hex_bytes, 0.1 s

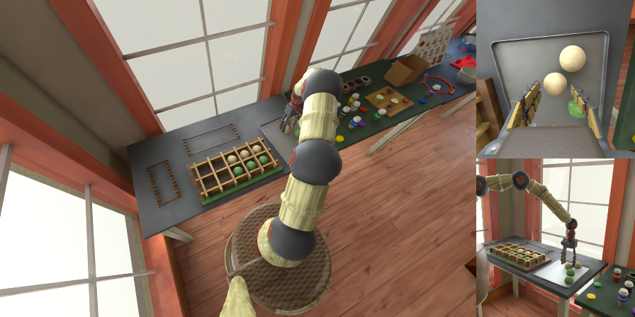R 316 876 741, -1 100 0, 90 1 43, 68. Base. Camera 1730, 0 87 50, 100 0 0

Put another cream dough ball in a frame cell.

7FF7FC8327FA7F38009E8800800800
